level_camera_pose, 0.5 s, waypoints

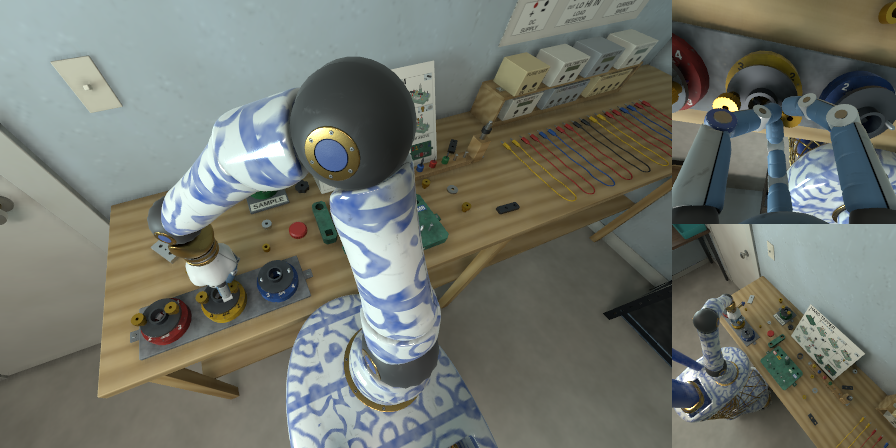R -240 592 250, -2 100 1, 100 2 4, 9, tips 0 -11 144, 14 -1 143, -11 -5 141. Base. Head -22 55. Camera 675, 0 82 57, 100 0 0
R440648312498600501600502504009t500500500i500500500m500500500 B500500500 E500500

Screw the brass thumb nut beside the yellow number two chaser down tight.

R441648312500600501600500505050t500481503i514518503m484521505
